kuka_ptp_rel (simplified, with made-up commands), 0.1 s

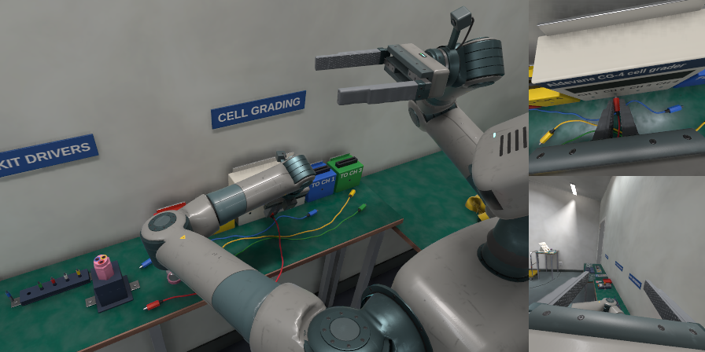R joints 94 17 -29 136 -109 75 53, 383 79 580, 33 94 -7, 94 -33 0, 128. L joints 76 22 -81 113 -128 97 85, 632 40 52, 46 1 -89, 0 -100 0, 14. Torso joints 678. Camera -83 455 820, 70 -38 -61, -46 -89 3

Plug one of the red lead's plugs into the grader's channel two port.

L: PTP_REL {A1 0.05, A2 -0.10, A3 0.04, A4 -0.81, A5 -0.01, A6 -0.39, A7 -0.58}
L: GRIP(0.1)
